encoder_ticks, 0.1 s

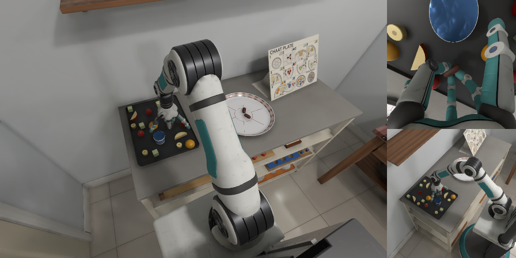R joints 0 41 97 0 42 19, 623 4 881, 0 0 -100, 95 -32 0, 16, tips 0 -15 146, 98 -32 141, 9 13 146, -10 15 147, -97 -31 141. Torso joints 700. Base. Camera 11 155 1639, 55 -26 -79, -43 -90 0
2044,2513,3154,2046,2521,2263,16,0,-15,146,98,-32,141,9,13,146,-10,15,147,-97,-31,141,700,0,0,2048

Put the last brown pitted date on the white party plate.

2058,2474,3162,2047,2554,2249,1,0,-4,140,95,-31,142,5,5,141,-5,7,142,-92,-30,144,700,0,0,2048
